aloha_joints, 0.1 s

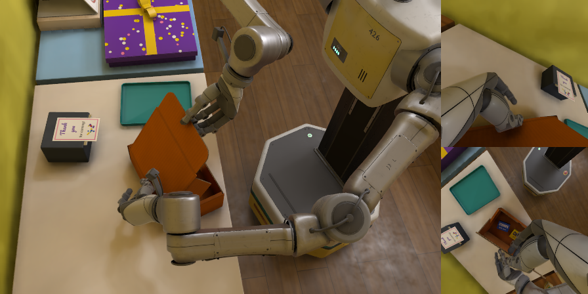R joints 107 37 -83 116 80 -82 -77, 630 30 250, 90 0 -43, -43 0 -90, 6, tips 17 40 135, 25 62 135, 7 61 136, -11 60 132. L joints 64 34 -49 50 -81 57 -137, 780 40 77, -27 -79 -55, -89 -1 45, 14, tips 15 -30 134, 16 -73 135, 7 -47 80, -11 -44 71. Torso joints 618. Base. Camera 870 545 1016, -30 -46 -84, -88 47 5
[1.123, 0.595, -0.859, 0.879, -1.418, 1.001, -2.397, 0.13, 0.015, -0.030, 0.134, 0.016, -0.073, 0.135, 0.007, -0.047, 0.080, -0.011, -0.044, 0.071, 1.871, 0.648, -1.444, 2.017, 1.405, -1.439, -1.352, 0.05, 0.017, 0.040, 0.135, 0.025, 0.062, 0.135, 0.007, 0.061, 0.136, -0.011, 0.060, 0.132, 0.618, 0.000, 0.000, 0.000]

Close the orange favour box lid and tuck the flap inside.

[1.123, 0.594, -0.859, 0.879, -1.418, 1.001, -2.398, 0.14, 0.014, -0.028, 0.134, 0.016, -0.072, 0.135, 0.007, -0.047, 0.080, -0.011, -0.044, 0.071, 1.868, 0.647, -1.445, 2.021, 1.400, -1.438, -1.348, 0.01, 0.017, 0.040, 0.134, 0.025, 0.057, 0.135, 0.006, 0.061, 0.136, -0.011, 0.056, 0.131, 0.618, 0.000, 0.000, 0.000]
